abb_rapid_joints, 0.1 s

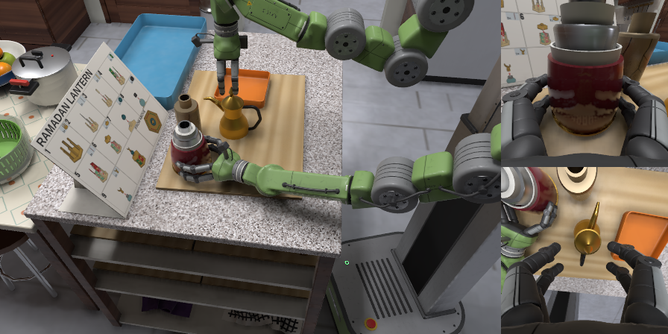R joints 17 13 88 14 116 152 -161, 551 -341 207, 1 0 -100, -18 -98 0, 69, tips 19 -43 147, 18 42 146, -18 44 146, -18 -43 147. L joints -32 21 18 38 123 -12 -29, 681 -221 53, 75 -65 -14, -65 -76 0, 100, tips 19 58 148, 18 -58 147, -18 -59 147, -18 59 147. Torso joints 734. Base. Camera 652 572 879, -11 -65 -75, -98 19 -2
T_ROB_R: MoveAbsJ [17.0,12.8,88.1,14.3,116.4,152.3,-160.5], vmax, fine, tool0;
T_ROB_R: g_MoveTo 69.2;
T_ROB_R: Set_thumb [18.5,-42.9,146.7];
T_ROB_R: Set_index [18.4,42.3,146.3];
T_ROB_R: Set_middle [-18.4,43.7,146.3];
T_ROB_R: Set_ring [-18.4,-43.4,146.5];
T_ROB_L: MoveAbsJ [-31.8,21.4,17.6,37.8,122.9,-11.9,-28.6], vmax, fine, tool0;
T_ROB_L: g_MoveTo 99.7;
T_ROB_L: Set_thumb [18.5,57.9,147.8];
T_ROB_L: Set_index [18.4,-57.8,147.0];
T_ROB_L: Set_middle [-18.4,-59.1,146.9];
T_ROB_L: Set_ring [-18.4,59.2,147.1];
Set_torso [733.7];
Set_base [0.0,0.0,0.0];

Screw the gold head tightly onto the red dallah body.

T_ROB_R: MoveAbsJ [17.6,12.1,89.3,13.3,116.0,152.4,-161.9], vmax, fine, tool0;
T_ROB_R: g_MoveTo 69.7;
T_ROB_R: Set_thumb [18.5,-42.3,146.6];
T_ROB_R: Set_index [18.4,42.1,146.3];
T_ROB_R: Set_middle [-18.4,43.8,146.4];
T_ROB_R: Set_ring [-18.4,-43.5,146.5];
T_ROB_L: MoveAbsJ [-31.8,21.5,17.7,37.5,122.8,-11.9,-28.5], vmax, fine, tool0;
T_ROB_L: g_MoveTo 84.9;
T_ROB_L: Set_thumb [18.4,27.9,146.8];
T_ROB_L: Set_index [19.4,-4.9,138.9];
T_ROB_L: Set_middle [-18.4,-4.1,138.9];
T_ROB_L: Set_ring [-18.4,-1.9,137.0];
Set_base [0.1,-0.1,0.0];
